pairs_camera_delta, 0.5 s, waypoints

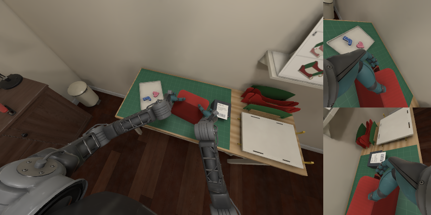R 255 8 633, -10 -60 79, 85 36 39, 72, tips 15 3 125, 24 90 126, 6 91 125, -10 40 66. L 105 -66 667, 83 -13 55, 55 37 -75, 72, tips 15 -3 124, 24 -90 126, 7 -91 125, -10 -40 66. Base. Camera 771, 0 -44 -90

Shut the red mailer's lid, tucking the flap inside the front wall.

R: position x=-4 y=-20 z=+19 rotation rx=-3.7 ry=-3.9 rz=+1.0 grip=-1 thumb thumb_x=-1 thumb_y=+0 thumb_z=+0 index index_x=+0 index_y=+0 index_z=+0 middle middle_x=+0 middle_y=+0 middle_z=+0 ring ring_x=+0 ring_y=+0 ring_z=+0 | L: position x=+25 y=-6 z=+12 rotation rx=-4.9 ry=-0.8 rz=+1.1 grip=-1 thumb thumb_x=+0 thumb_y=+0 thumb_z=+0 index index_x=+0 index_y=+1 index_z=+0 middle middle_x=+0 middle_y=+1 middle_z=+0 ring ring_x=+1 ring_y=+0 ring_z=+0 | base forward=+0 left=+0 turn_left=+0.0
